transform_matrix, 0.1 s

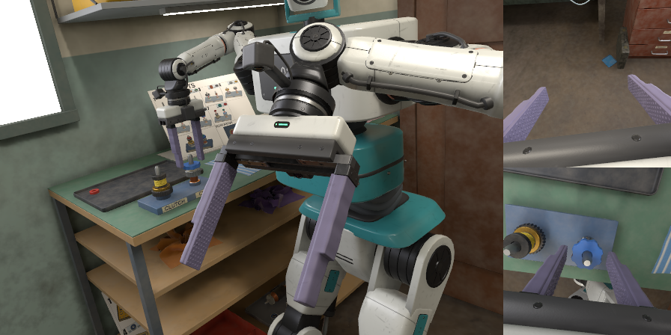R 185 -431 100, 0 0 -100, -99 -11 0, 63. L 511 319 210, 69 20 -69, 29 -96 0, 128. Base. Camera 687 615 429, -53 -78 -31, -79 59 -14
right matrix: 0.111 -0.994 0.000 0.185 -0.994 -0.111 -0.002 -0.431 0.002 0.000 -1.000 0.100; gripper: 0.063
left matrix: 0.664 0.287 0.690 0.511 0.201 -0.958 0.204 0.319 0.720 0.003 -0.694 0.210; gripper: 0.128
base: 0.000 0.000 0.000

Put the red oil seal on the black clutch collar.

right matrix: 0.111 -0.994 0.000 0.189 -0.994 -0.111 -0.001 -0.453 0.001 0.000 -1.000 0.113
left matrix: 0.664 0.287 0.690 0.511 0.202 -0.958 0.204 0.319 0.720 0.003 -0.694 0.210
